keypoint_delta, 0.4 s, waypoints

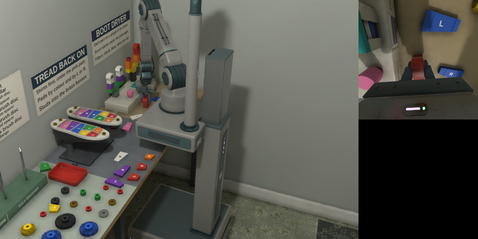R -162 1135 2055, -1 100 0, 97 0 -23, 26. Base. Camera 1174, 2 52 85, 100 -3 0

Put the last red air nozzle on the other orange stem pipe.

R502470505524501494474501506 B500500500
